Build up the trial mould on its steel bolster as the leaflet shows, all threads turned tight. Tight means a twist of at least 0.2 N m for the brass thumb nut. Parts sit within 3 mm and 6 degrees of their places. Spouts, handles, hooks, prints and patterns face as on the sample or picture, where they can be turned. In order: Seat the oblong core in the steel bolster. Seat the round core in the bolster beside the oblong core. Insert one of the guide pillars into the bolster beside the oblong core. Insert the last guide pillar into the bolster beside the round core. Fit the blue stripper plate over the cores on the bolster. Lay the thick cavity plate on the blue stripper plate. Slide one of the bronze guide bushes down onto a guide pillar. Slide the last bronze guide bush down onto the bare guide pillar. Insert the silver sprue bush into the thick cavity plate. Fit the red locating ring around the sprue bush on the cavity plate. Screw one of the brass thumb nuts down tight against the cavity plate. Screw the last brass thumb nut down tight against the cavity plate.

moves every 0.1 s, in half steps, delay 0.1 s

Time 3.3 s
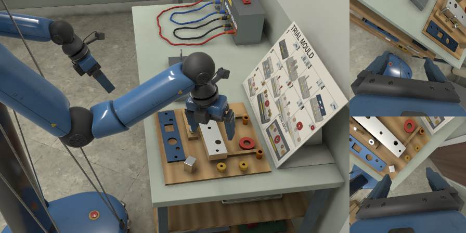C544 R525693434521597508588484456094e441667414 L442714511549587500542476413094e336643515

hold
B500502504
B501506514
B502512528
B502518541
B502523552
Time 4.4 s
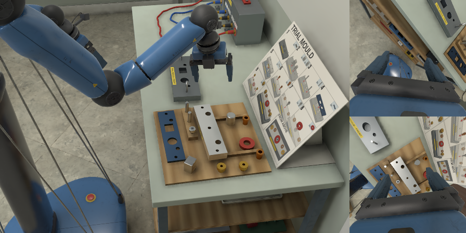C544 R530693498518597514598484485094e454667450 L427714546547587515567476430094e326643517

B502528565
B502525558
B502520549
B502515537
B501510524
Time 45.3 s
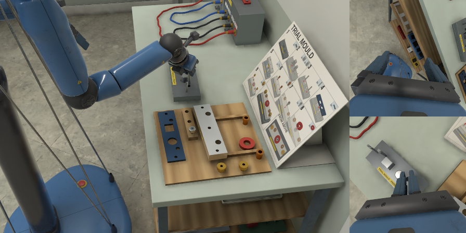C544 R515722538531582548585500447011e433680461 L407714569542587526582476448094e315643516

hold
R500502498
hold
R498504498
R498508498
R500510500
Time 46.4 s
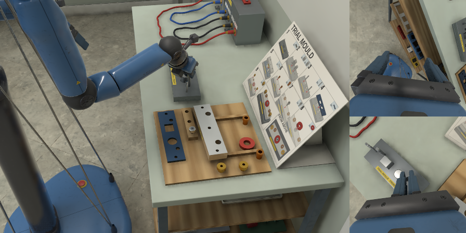C544 R514724537531582549585500447011e433680461 L407714569542587526582476448094e315643516

R502500500500500500500
hold
hold
hold
hold
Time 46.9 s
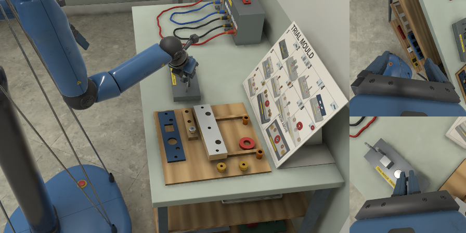C544 R514724537530582549585500447011e433680461 L407714569542587526582476448094e315643516

hold
R500500500500500500511
hold
hold
hold
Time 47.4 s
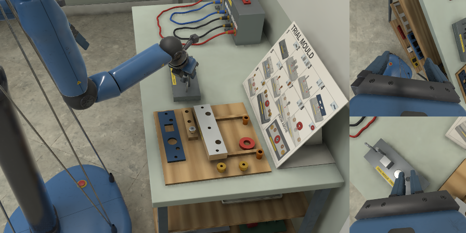C544 R515724537530582549585500447022e433680461 L407714569542587526582476448094e315643516

R498498498498500500500
R498496498496500504500
R500494500489500507500
R500494500478500514500
R498494498467498520500
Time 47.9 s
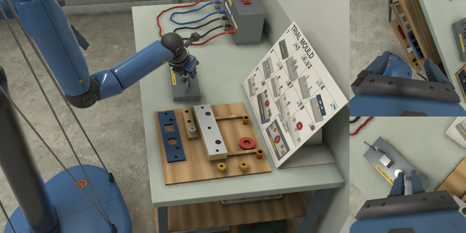C544 R514723537527586543585500447022e434680462 L407714569542587526582476448094e315643516

R498492496463498524500
R497492494461498524478
R497490494461498524500
R496490496463498522500
R496494496472498517500
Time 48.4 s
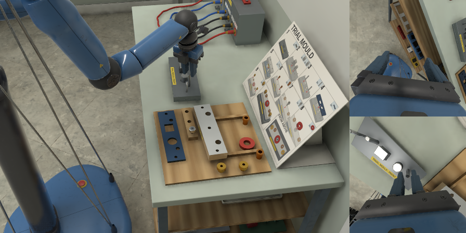C544 R514721536506599511585500448022e449675476 L407714569542587526582476448094e315643516

R496500498485498510500
R498508498494500503500
R498516498
R498516498500500500500
R498518498
